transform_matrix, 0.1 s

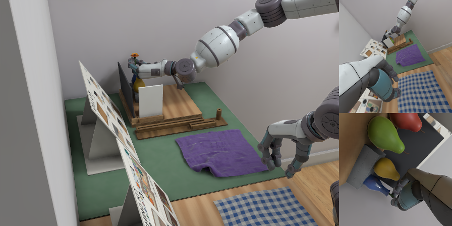R 998 -402 171, 66 -75 5, 75 66 -5, 0, tips 22 46 154, 30 66 155, 6 67 155. L 487 352 236, 0 0 -100, -64 77 0, 23, tips 22 -36 154, 30 -80 155, 6 -80 154. Base. Camera 705 1078 807, 8 -85 -51, -100 -10 1
right matrix: 0.000 0.751 0.660 0.998 -0.071 0.659 -0.749 -0.402 -0.997 -0.047 0.053 0.171; gripper: 0.000; thumb: 0.022 0.046 0.154; index: 0.030 0.066 0.155; middle: 0.006 0.067 0.155
left matrix: -0.768 -0.641 0.001 0.487 -0.641 0.768 0.003 0.352 -0.003 0.002 -1.000 0.236; gripper: 0.023; thumb: 0.022 -0.036 0.154; index: 0.030 -0.080 0.155; middle: 0.006 -0.080 0.154
base: 0.000 0.000 0.000

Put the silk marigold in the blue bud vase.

right matrix: 0.000 0.751 0.661 0.998 -0.071 0.659 -0.749 -0.402 -0.997 -0.047 0.053 0.171; gripper: 0.001; thumb: 0.021 0.046 0.154; index: 0.030 0.067 0.155
